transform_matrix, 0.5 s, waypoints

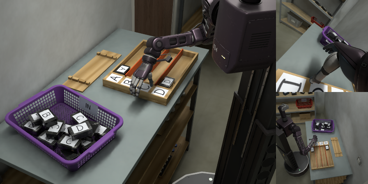R 319 -227 90, 3 16 -99, 77 62 12, 81, tips 13 -15 100, 18 94 101, 3 95 103, -11 95 99, -23 88 85. Base. Camera 606 836 924, -19 -77 -61, -97 23 1
matrix: -0.633 0.774 0.030 0.319 0.768 0.621 0.156 -0.227 0.102 0.122 -0.987 0.090; gripper: 0.081; thumb: 0.013 -0.015 0.100; index: 0.018 0.094 0.101; middle: 0.003 0.095 0.103; ring: -0.011 0.095 0.099; little: -0.023 0.088 0.085
base: 0.000 0.000 0.000

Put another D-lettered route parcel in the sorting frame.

matrix: -0.380 0.924 0.044 0.500 0.924 0.377 0.056 -0.113 0.035 0.062 -0.997 0.111; gripper: 0.080; index: 0.018 0.093 0.101; little: -0.024 0.093 0.082
